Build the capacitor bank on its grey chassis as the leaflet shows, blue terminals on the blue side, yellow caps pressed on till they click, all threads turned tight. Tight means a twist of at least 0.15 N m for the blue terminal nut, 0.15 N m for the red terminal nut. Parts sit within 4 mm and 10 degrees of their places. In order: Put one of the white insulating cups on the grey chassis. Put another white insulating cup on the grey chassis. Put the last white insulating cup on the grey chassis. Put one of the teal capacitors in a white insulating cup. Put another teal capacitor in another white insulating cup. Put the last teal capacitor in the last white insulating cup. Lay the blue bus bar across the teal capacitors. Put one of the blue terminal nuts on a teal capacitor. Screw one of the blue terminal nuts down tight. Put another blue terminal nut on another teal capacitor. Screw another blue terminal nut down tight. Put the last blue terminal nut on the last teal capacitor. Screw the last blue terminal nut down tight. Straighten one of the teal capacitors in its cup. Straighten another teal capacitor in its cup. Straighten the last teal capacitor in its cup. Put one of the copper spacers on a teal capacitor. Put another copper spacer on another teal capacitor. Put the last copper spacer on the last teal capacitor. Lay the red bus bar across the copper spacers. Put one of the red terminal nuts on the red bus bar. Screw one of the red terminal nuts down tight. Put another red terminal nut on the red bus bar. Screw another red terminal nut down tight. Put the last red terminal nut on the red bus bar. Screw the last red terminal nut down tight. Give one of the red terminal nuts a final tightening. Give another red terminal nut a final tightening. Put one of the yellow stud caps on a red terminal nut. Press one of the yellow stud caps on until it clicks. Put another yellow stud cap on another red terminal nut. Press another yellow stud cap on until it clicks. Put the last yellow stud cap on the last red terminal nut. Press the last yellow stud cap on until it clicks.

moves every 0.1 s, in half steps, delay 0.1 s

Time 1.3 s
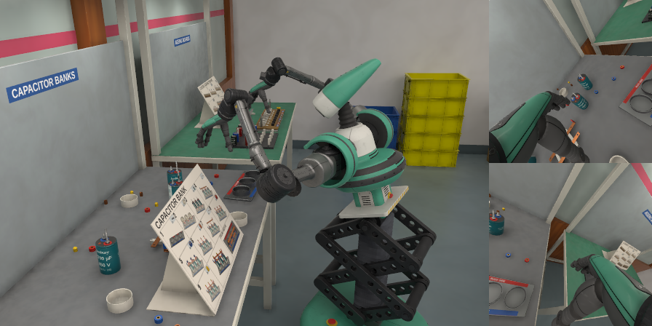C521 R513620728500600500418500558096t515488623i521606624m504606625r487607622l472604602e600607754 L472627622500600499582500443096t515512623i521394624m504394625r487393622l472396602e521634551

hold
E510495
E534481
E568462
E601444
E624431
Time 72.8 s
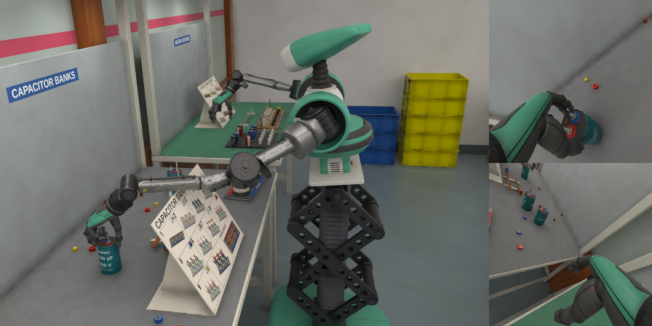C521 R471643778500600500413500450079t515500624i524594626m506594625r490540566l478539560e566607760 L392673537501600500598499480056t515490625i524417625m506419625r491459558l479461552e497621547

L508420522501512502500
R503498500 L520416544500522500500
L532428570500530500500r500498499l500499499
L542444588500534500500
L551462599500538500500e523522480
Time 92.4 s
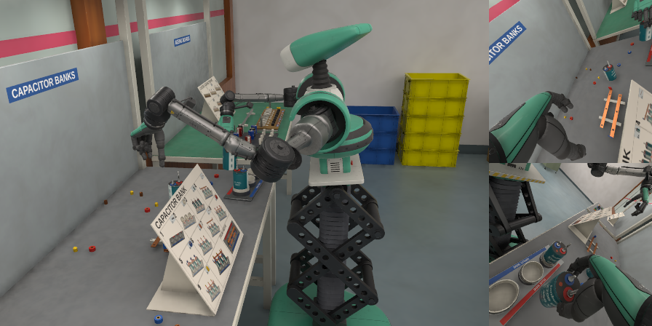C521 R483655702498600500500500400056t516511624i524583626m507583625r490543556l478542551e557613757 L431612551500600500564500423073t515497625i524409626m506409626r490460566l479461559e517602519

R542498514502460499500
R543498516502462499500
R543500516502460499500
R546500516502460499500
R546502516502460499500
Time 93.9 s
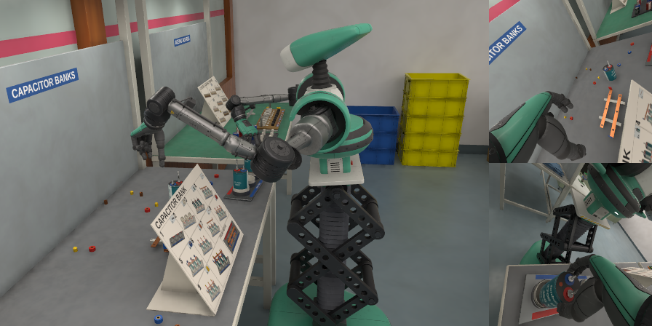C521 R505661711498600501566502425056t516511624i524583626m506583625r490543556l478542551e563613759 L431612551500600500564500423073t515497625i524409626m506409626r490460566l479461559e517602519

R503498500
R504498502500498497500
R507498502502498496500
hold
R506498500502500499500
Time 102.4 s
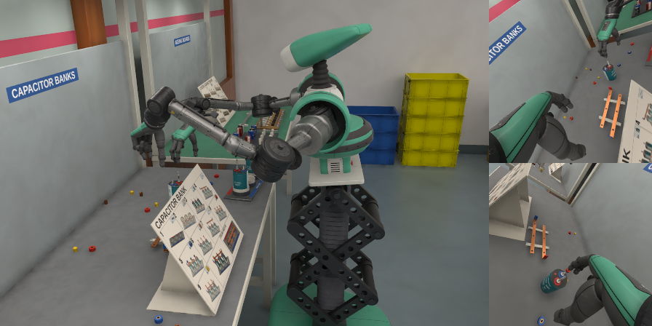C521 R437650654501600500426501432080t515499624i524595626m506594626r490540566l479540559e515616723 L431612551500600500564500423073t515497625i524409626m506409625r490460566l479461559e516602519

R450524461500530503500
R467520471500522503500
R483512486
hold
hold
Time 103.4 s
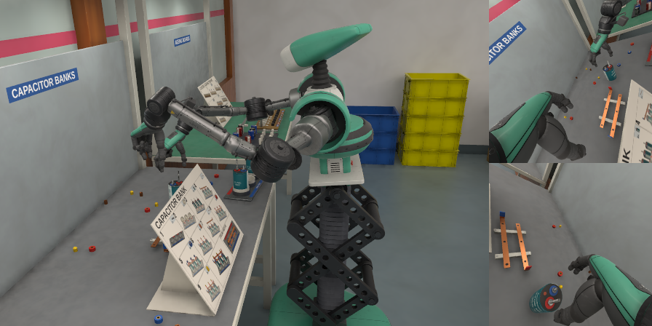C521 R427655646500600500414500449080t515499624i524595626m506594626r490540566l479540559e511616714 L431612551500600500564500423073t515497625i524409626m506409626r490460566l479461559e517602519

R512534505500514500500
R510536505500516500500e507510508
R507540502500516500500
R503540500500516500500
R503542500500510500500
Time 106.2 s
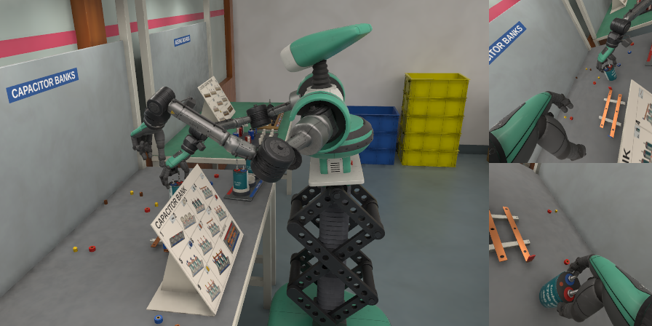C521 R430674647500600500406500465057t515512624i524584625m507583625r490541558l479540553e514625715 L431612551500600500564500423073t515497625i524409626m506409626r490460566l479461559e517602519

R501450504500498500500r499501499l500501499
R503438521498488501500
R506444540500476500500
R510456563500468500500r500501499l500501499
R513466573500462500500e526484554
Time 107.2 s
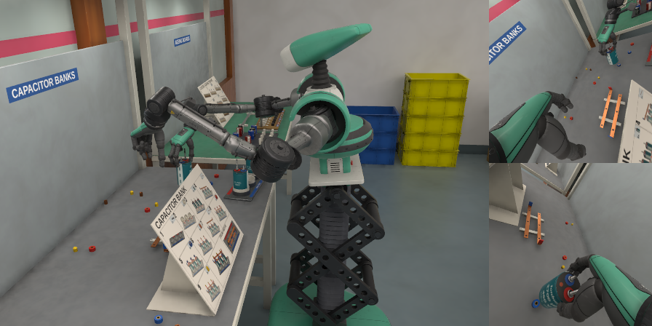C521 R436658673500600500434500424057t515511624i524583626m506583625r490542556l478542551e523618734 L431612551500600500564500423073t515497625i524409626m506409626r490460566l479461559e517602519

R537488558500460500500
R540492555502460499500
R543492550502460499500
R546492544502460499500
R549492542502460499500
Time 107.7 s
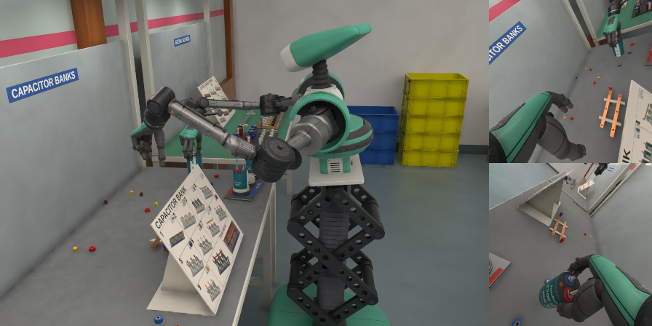C521 R447657686500600500465500406057t515511624i524583626m506583625r490542556l478542551e529618740 L431612551500600500564500423073t515497625i524409626m506409625r490460566l479461559e517602519

R554494538502460499500
R557494532500460500500
R560496527502460499500
R562494523502460499500e523492520
R564496516502460499500e524492519
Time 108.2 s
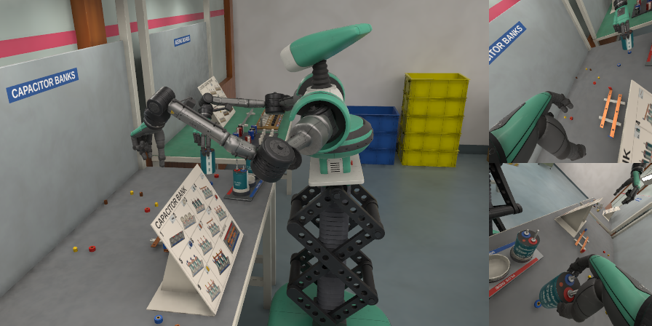C521 R459656694500600500496500400057t515511624i524583626m506583625r490542556l478542551e534618744 L431612551500600500564500423073t515497625i524409626m506409626r490460566l479461559e516602519

R567496513502460499500e523494517
R569498506502460499500e524496516
R571500502502460499500
R574498497502460499500
R576500493502460499500
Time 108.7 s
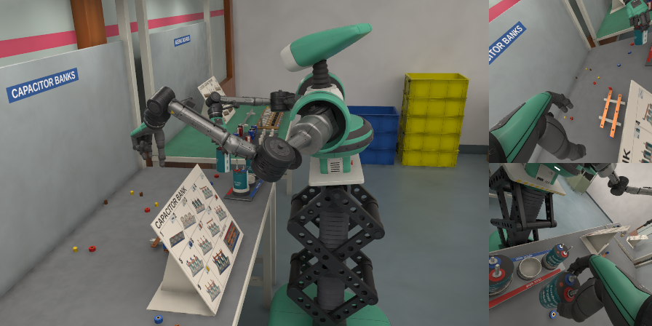C521 R476655696499600500531501405057t515511624i524583626m506583625r490542556l478542551e541617749 L431612551500600500564500423073t515497625i524409626m506409626r490460566l479461559e517602519

R579502487502460499500
R581504483502462499500
R577506478500464497500
R567512476500470497500
R545520482502480499500
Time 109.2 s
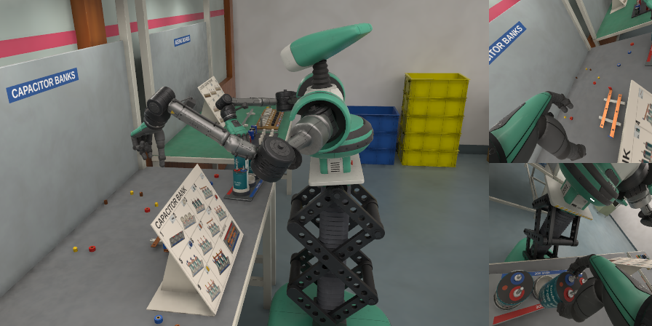C521 R496657693499600500560501420057t515511624i524583626m506583625r490542556l478542551e547617752 L431612551500600500564500423073t515497625i524409626m506409626r490460566l479461559e517602519

R523524490502488499500
R507514496
hold
hold
hold
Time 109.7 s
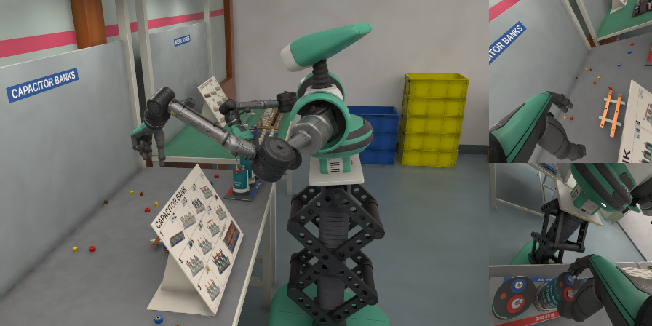C521 R500661691500600501566501425057t515511624i524583626m506583625r490542556l478542551e549619752 L431612551500600500564500423073t515497625i524409626m506409626r490460566l479461559e517602519

R500498500499500498500
hold
R497500500497500497500
R496500501
R497502500500498497500
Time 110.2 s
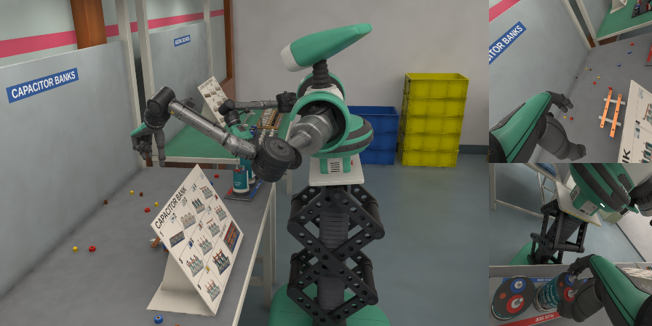C521 R500661691502600499566498425057t515511624i524583626m506583625r490542556l478542551e548619752 L431612551500600500564500423073t515497625i524409626m506409626r490460566l479461559e517602519

R497502500500498497500
R497504500
R500506500
R502506499500494500500e493496498
R502504499500484500500
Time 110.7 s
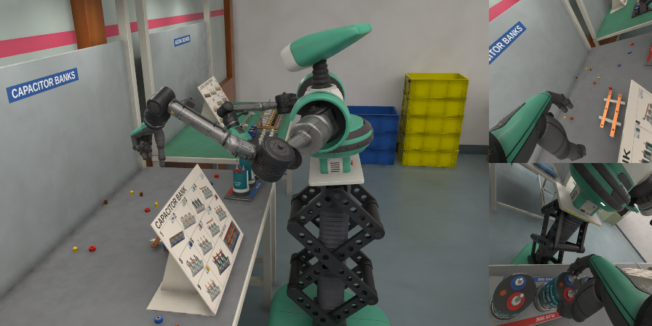C521 R499663691503600500568497427057t515511624i524583626m506583625r490542556l478542551e547620751 L431612551500600500564500423073t515497625i524409626m506409626r490460566l479461559e517602519

R500502500500476500500
R502504499500474500500
R500504500500476500500
R502504499500476500500
R502504499500480500500
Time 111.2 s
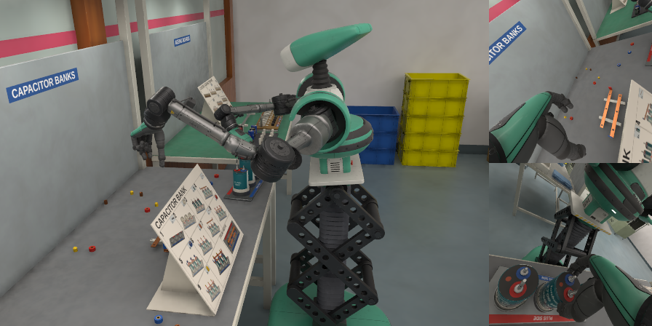C521 R499665691503600500580497441057t515511624i524583626m506583625r490542556l478542551e543621749 L431612551500600500564500423073t515497625i524409626m506409625r490460566l479461559e517602519

R502506499
R500506500
R500508500
R500508500
R502508499
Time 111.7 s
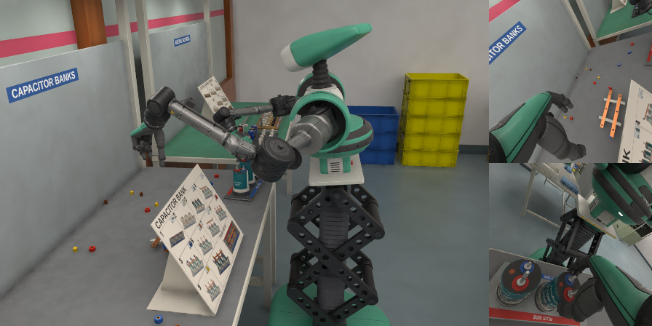C521 R499667691504600500584497446057t515511624i524583626m506583625r490542556l478542551e542622748 L431612551500600500564500423073t515497625i524409626m506409625r490460566l479461559e517602519

R502506499
R500506500t501530494i499485498m499485497r500501500
R500508500
R500508500
R503504500
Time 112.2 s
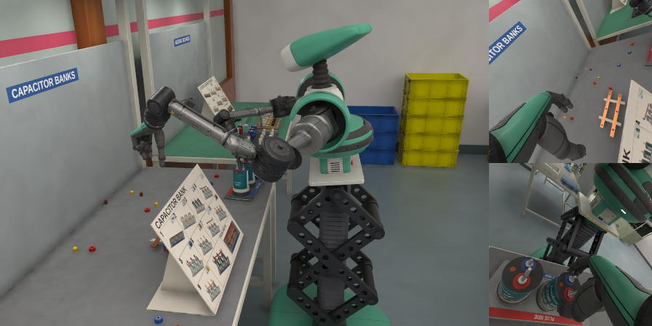C521 R499670691503600500584497446056t515511624i524583625m506583625r490543556l478542551e542623747 L431612551500600500564500423073t515497625i524409626m506409626r490460566l479461559e517602519

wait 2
R500502500t502528495i499486499
Rt501514499i500493500m500493499
R500502500t500499500i500501500m500500501
Rm500501500
Rt500499500i500501500m500501500
Rt500499500i500502500m500502500
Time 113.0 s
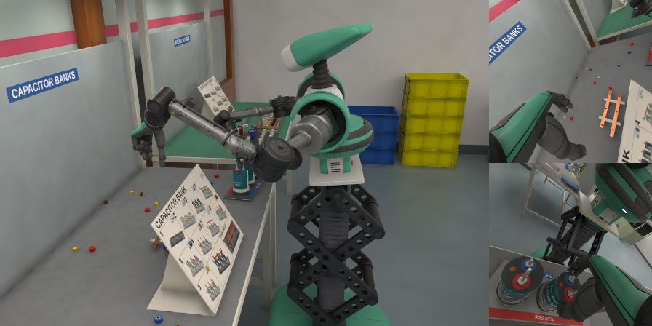C521 R500670691503600500584497446060t515509624i524585626m506585626r490543556l478542551e542623747 L431612551500600500564500423073t515497625i524409626m506409626r490460566l479461559e517602519

Rt500497500i500503500m500503500
Rt500492500i500508500m500508500r500500503l500500502
Rt500494500i500505500m500506500r500499504l501498505
Ri499501500m500502500r500498507l500499503
Rr500499504l501498505
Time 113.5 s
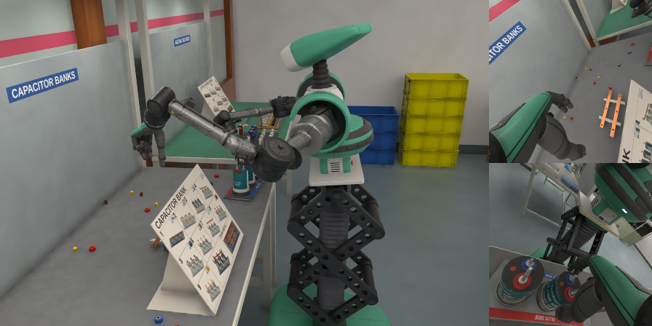C521 R500671691503600500584497446074t515503624i524592626m506592626r490542560l478541554e542623747 L431612551500600500564500423073t515497625i524409626m506409626r490460566l479461559e517602519

Rr500500503
Rr500500502
Rr500500502l500500502
Rt500501500
Rr500499501
Rr500499501
hold
R500486500
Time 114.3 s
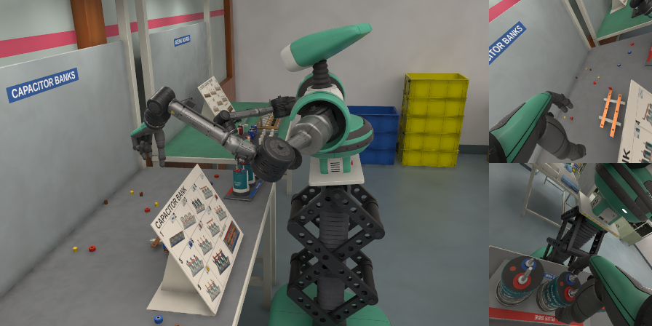C521 R500670691503600500584497446073t515503624i523591626m506591626r490540566l479539559e542623747 L431612551500600500564500423073t515497625i524409626m506409626r490460566l479461559e517602519

R500466500
R500444500
R500430500e494470508
R503432500e491460511
R503446500e491462508
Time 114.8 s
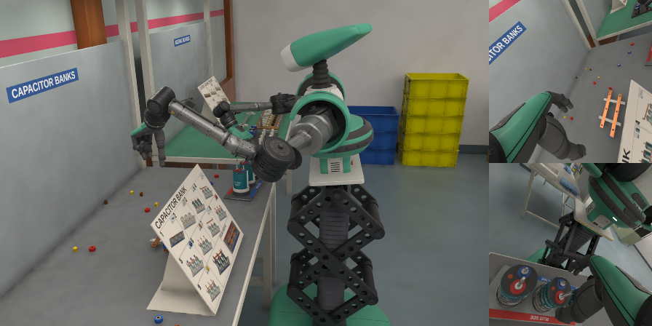C521 R500657691503600500584497446073t515503624i523591626m506591626r490540566l479539559e541617749 L431612551500600500564500423073t515497625i524409626m506409626r490460566l479461559e517602519

R500468500
R500484500
R500496500
hold
hold
hold
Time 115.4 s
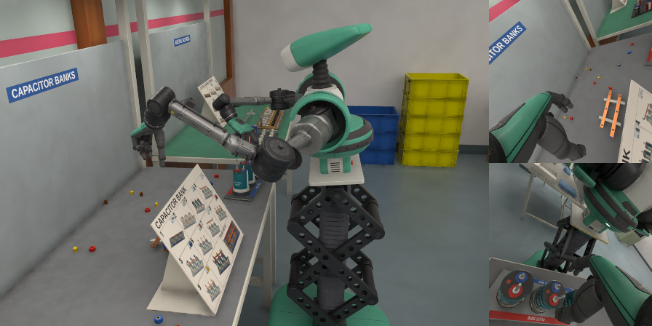C521 R500653691503600500584497446073t515503624i523591626m506591626r490540566l479539559e540615749 L431612551500600500564500423073t515497625i524409626m506409626r490460566l479461559e517602519

hold
Rt500498500i499503500m500493498
Rt500493500i496508500m499473489
Rt500488500i494512499m499460471
Rt500488499i493511498m500464460
Ri497506498m500481465
Rt500497499i497502499m500496482
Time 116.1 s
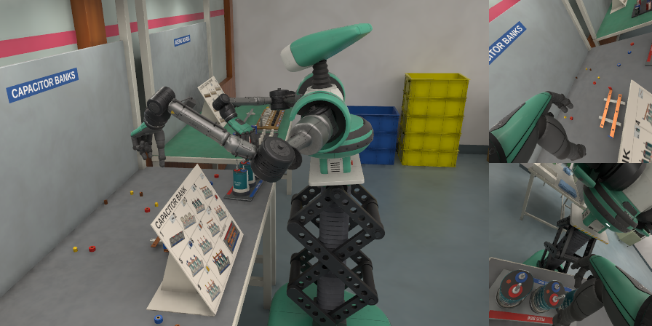C521 R500653691503600500584497446071t515490624i517605624m505546589r490540566l479539559e540615749 L431612551500600500564500423073t515497625i524409626m506409626r490460566l479461559e517602519

Ri499501500m501498493
Rm501499496
hold
R500496500
R500478500
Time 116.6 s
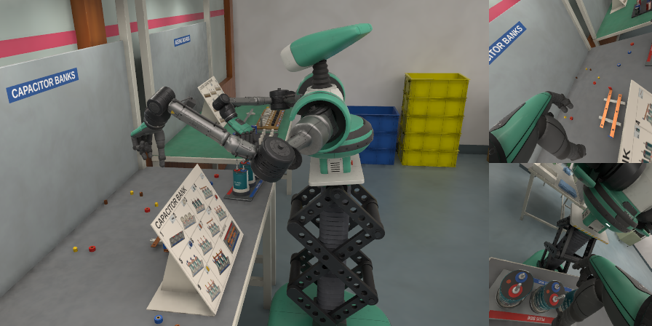C521 R500653691503600500584497446070t515488623i515604624m506543575r490540566l479539559e540615749 L431612551500600500564500423073t515497625i524409626m506409626r490460566l479461559e517602519

R500454500e495474504
R503430500e491458505
R503416500e490456504
R503412500e489452502
R500416500e489454499
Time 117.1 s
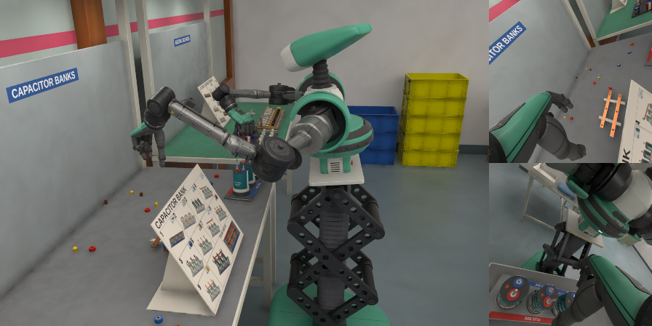C521 R500640691503600500584497446070t515488623i515604624m506543575r490540566l479539559e539608750 L431612551500600500564500423073t515497625i524409626m506409626r490460566l479461559e517602519

R500434500
R500454500
R500478500
R500492500
hold
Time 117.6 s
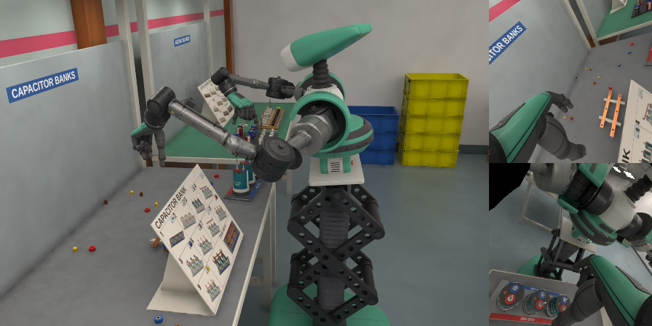C521 R500625691503600500584497446070t515488623i515604624m506543575r490540566l479539559e536601750 L431612551500600500564500423073t515497625i524409626m506409626r490460566l479461559e517602519

hold
hold
B498502505
B494508518
B487516534
B481523550
